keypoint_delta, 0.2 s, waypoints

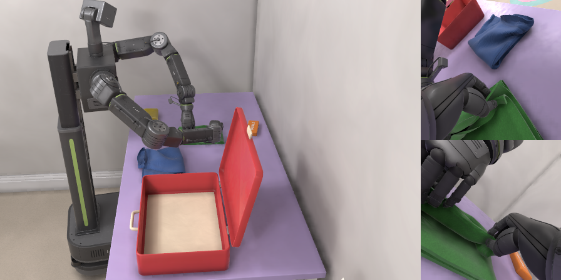R 19 1053 1863, 5 84 54, 6 -54 84, 0, tips 13 41 101, 18 50 106, 2 46 105, -10 40 102, -24 43 92. L -121 1051 1863, -4 96 28, -12 -28 95, 0, tips 13 -38 102, 14 -52 105, 3 -48 105, -11 -45 103, -23 -45 92. Base. Camera 1097, 0 51 86, 100 0 0

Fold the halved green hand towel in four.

R501506495499500501499500501t503519488i498479491m502492496r500500500l500501500 L500508497500500499500500499t504477487i502519492m501507497r500500500l500500500 B500500500
